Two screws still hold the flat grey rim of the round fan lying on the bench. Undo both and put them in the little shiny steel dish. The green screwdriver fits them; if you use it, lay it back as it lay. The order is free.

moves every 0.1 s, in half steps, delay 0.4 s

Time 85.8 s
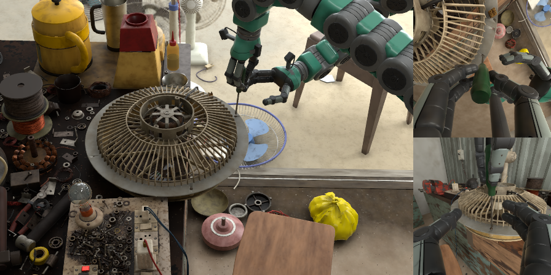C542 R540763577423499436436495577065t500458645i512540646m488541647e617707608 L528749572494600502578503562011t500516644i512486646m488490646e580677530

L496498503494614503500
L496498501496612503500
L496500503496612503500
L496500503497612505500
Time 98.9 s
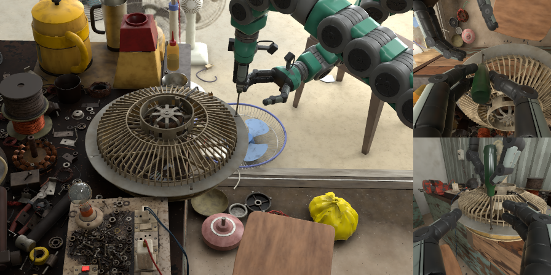C542 R540763577423499436436495577065t500458645i512540646m488541647e617707608 L527749572496600506492506400012t500517645i512486646m488490646e576678524

L500502498
hold
Lt500481491i500516493m500514494
L500502498t500482492i500515494m500513494
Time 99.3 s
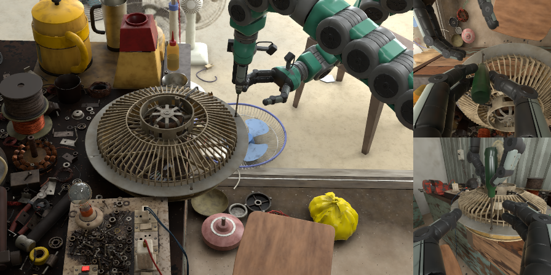C542 R540763577423499436436495577065t500458645i512540646m488541647e617707608 L527750572496600506492506400012t500517645i512486646m488490646e575678524

Lt500481491i500516493m500514494
Lt500478489i500518492m500516492
Lt500476487i500520491m500518491
L500502498t500475487i500521491m500519491
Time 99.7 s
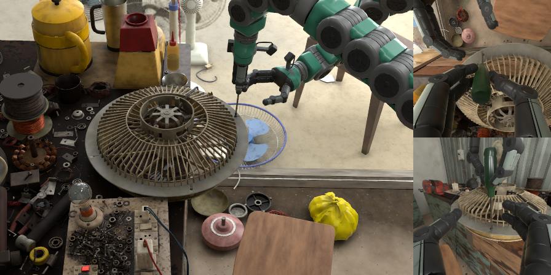C542 R540763577423499436436495577065t500458645i512540646m488541647e617707608 L527750572496600507492506400012t500517645i512486646m488490646e576678524

L500502498500502500500
L500502498500504500500
L500502498500506500500
L500502500500498500500
L500504502500490500500
